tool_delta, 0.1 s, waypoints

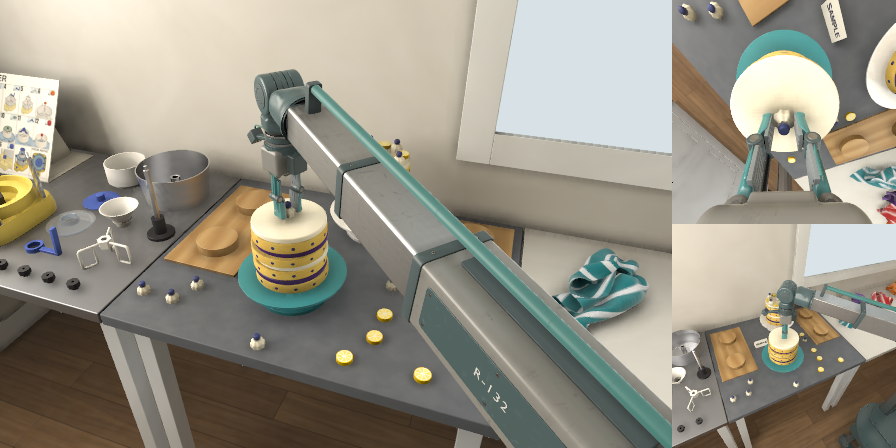R -98 525 845, 0 100 0, 73 0 69, 26. Base. Camera 1523, -1 56 83, 100 1 0

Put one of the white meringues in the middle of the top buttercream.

R500500505499500500515 B500500500
